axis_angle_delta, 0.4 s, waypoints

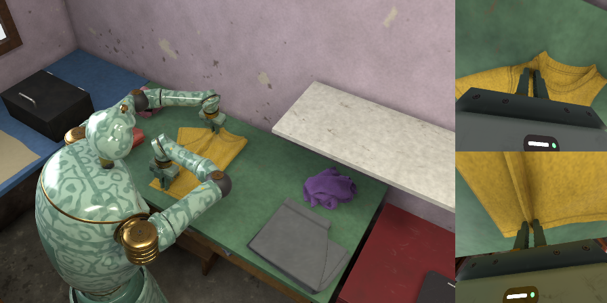R 343 99 15, -12 -5 -99, 42 -91 0, 11. L 684 258 16, 16 7 -98, 42 -91 1, 10. Base. Camera -29 -906 1296, 39 58 -72, 83 -56 0

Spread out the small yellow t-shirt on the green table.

right position: 0.1 0.0 -0.2; rotation: 0.08 -0.01 1.00 0.5; gripper: 0.6
left position: 0.0 0.1 -0.3; gripper: 0.5
base: 0.0 0.0 0.0
